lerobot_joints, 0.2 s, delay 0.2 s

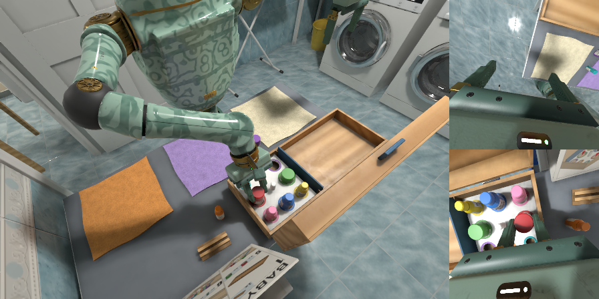R joints 105 25 -115 92 -131 69 -122, 599 -117 878, 42 0 -91, 0 -100 0, 35. L joints 5 133 1 118 151 -80 45, 387 386 1072, 0 0 -100, 0 -100 0, 110. Torso joints 283. Base. Camera 771 -288 1422, -52 27 -81, 56 83 -8
{"right_j1.pos": 104.9, "right_j2.pos": 24.6, "right_j3.pos": -114.8, "right_j4.pos": 91.8, "right_j5.pos": -130.8, "right_j6.pos": 69.5, "right_j7.pos": -121.6, "right_grip.pos": 32, "left_j1.pos": 5.3, "left_j2.pos": 133.1, "left_j3.pos": 0.9, "left_j4.pos": 118.2, "left_j5.pos": 150.9, "left_j6.pos": -80.2, "left_j7.pos": 45.4, "left_grip.pos": 100, "t1.pos": 283.5, "forward.pos": 0.0, "left.pos": 0.0, "turn_left.pos": 0.0}

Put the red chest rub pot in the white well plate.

{"right_j1.pos": 103.6, "right_j2.pos": 24.2, "right_j3.pos": -115.1, "right_j4.pos": 91.1, "right_j5.pos": -131.6, "right_j6.pos": 68.6, "right_j7.pos": -120.9, "right_grip.pos": 23, "left_j1.pos": 5.3, "left_j2.pos": 133.1, "left_j3.pos": 0.9, "left_j4.pos": 118.3, "left_j5.pos": 150.9, "left_j6.pos": -80.2, "left_j7.pos": 45.4, "left_grip.pos": 100, "t1.pos": 283.5, "forward.pos": 0.0, "left.pos": 0.1, "turn_left.pos": 0.0}
